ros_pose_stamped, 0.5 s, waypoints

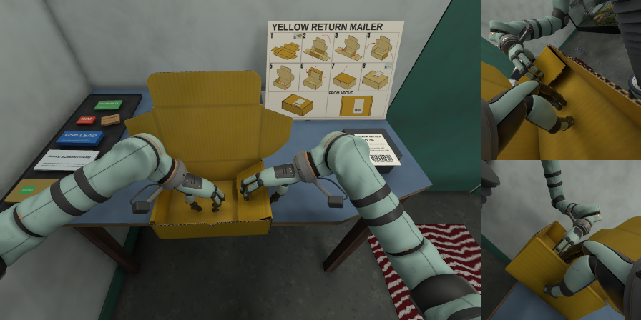R 473 -40 849, -1 35 -94, 0 94 35, 45, tips 13 10 105, 18 66 105, 3 68 105. L 467 82 815, 1 -3 -100, -8 100 -3, 24, tips 13 -22 104, 18 -58 105, 4 -59 105. Base. Head 0 35. Camera 194 0 1285, 67 0 -74, 0 -100 0
right_pose: {position: {x: 0.4728, y: -0.0404, z: 0.8485}, orientation: {x: 0.002, y: -0.984, z: -0.178, w: 0.005}}
right_gripper: {position: 0.0448}
right_thumb: {thumb_x: 0.0126, thumb_y: 0.0099, thumb_z: 0.1045}
right_index: {index_x: 0.0176, index_y: 0.0664, index_z: 0.1051}
right_middle: {middle_x: 0.0034, middle_y: 0.0683, middle_z: 0.1053}
left_pose: {position: {x: 0.4673, y: 0.0824, z: 0.8150}, orientation: {x: -0.038, y: 0.999, z: -0.014, w: 0.004}}
left_gripper: {position: 0.0236}
left_thumb: {thumb_x: 0.0132, thumb_y: -0.0224, thumb_z: 0.1037}
left_index: {index_x: 0.0181, index_y: -0.0584, index_z: 0.1054}
left_middle: {middle_x: 0.0037, middle_y: -0.0588, middle_z: 0.1051}
base: {forward: 0.0000, left: 0.0000, turn_left: 0.000}
head: {pan: 0.002, tilt: 0.612}

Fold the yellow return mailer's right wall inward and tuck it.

right_pose: {position: {x: 0.4741, y: -0.0438, z: 0.8392}, orientation: {x: 0.006, y: -0.995, z: -0.102, w: 0.002}}
right_gripper: {position: 0.0287}
right_thumb: {thumb_x: 0.0128, thumb_y: 0.0187, thumb_z: 0.1036}
right_index: {index_x: 0.0176, index_y: 0.0570, index_z: 0.1043}
right_middle: {middle_x: 0.0034, middle_y: 0.0609, middle_z: 0.1043}
left_pose: {position: {x: 0.4675, y: 0.0822, z: 0.8112}, orientation: {x: -0.038, y: 0.999, z: -0.016, w: 0.003}}
left_gripper: {position: 0.0265}
left_thumb: {thumb_x: 0.0122, thumb_y: -0.0192, thumb_z: 0.1051}
left_index: {index_x: 0.0181, index_y: -0.0587, index_z: 0.1054}
left_middle: {middle_x: 0.0037, middle_y: -0.0592, middle_z: 0.1051}
base: {forward: 0.0000, left: -0.0001, turn_left: 0.000}
